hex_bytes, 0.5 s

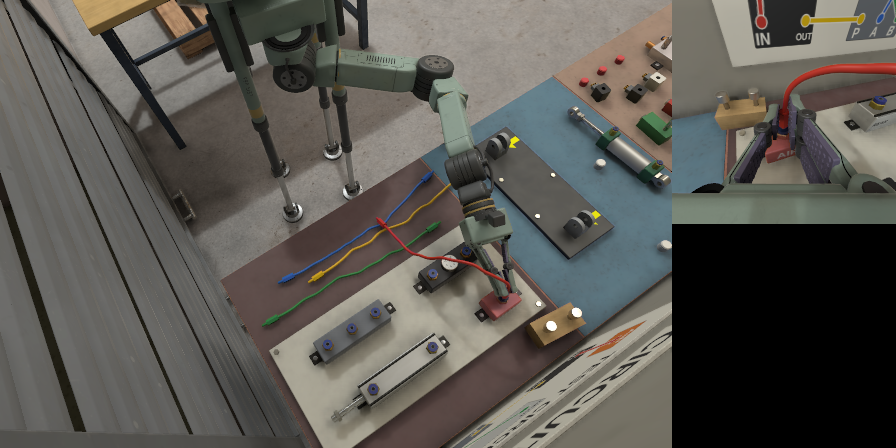R 256 862 271, 24 29 -93, -97 0 -25, 10. Base. Camera 960, -8 90 44, 100 9 0

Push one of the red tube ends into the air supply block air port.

7497F483D7F678D80EFFF800800800
